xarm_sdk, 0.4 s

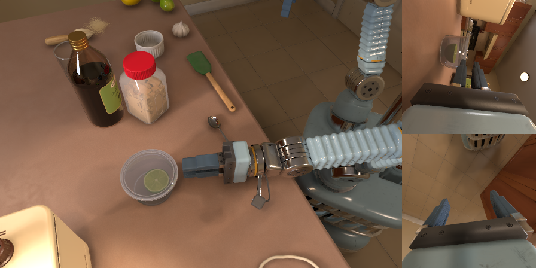R 424 -202 928, 0 0 -100, 0 100 0, 94. L 453 587 987, 86 50 -2, 1 1 100, 17. Camera 303 863 1534, 24 -54 -81, -91 -40 0
right.set_servo_cartesian([424.0, -202.0, 927.8, -180.0, -0.1, -180.0])
right.set_gripper_position(850)
left.set_servo_cartesian([453.4, 586.9, 987.3, 90.9, 0.0, 120.2])
left.set_gripper_position(154)

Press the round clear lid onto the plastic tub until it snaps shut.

right.set_servo_cartesian([424.0, -202.0, 927.6, -180.0, -0.1, -180.0])
left.set_servo_cartesian([469.3, 595.3, 977.8, 91.0, 0.1, 120.2])
